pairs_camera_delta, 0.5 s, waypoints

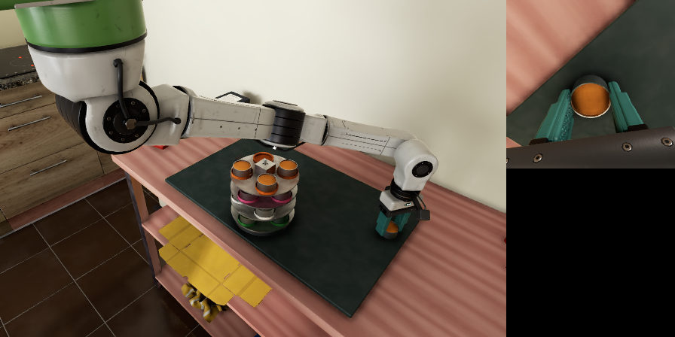R 375 161 889, -3 80 59, -95 16 -26, 46. Base. Camera 684, 2 -80 -59

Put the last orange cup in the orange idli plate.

position x=-43 y=-59 z=-15 rotation rx=+0.2 ry=-0.7 rz=-0.7 grip=-6 | base forward=+0 left=+0 turn_left=+0.0
